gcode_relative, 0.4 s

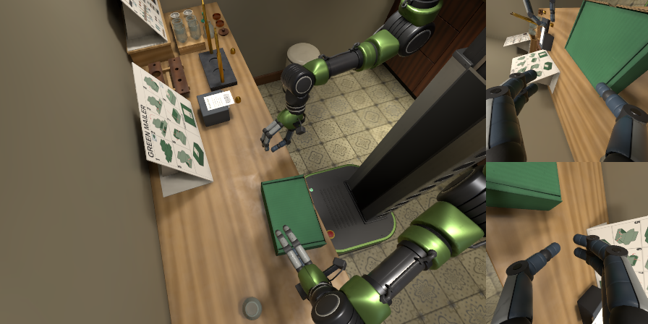R 454 -111 913, 65 31 -69, 75 -11 65, 19, tips 0 -19 145, 12 18 146, -12 18 146. L 506 211 947, 13 -88 -45, -28 41 -87, 90, tips 0 54 145, 12 -53 147, -12 -53 147. Base. Camera 629 297 1619, -9 -47 -88, -97 25 -4

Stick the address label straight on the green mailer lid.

T1 G91 G1 X-0.7 Y-109.5 Z-3.9 A-4.6 B-11.7 C-2.5 S22.2
T2 G91 G1 X0.2 Y-0.3 Z0.0 A0.0 B0.0 C0.0 S90.1
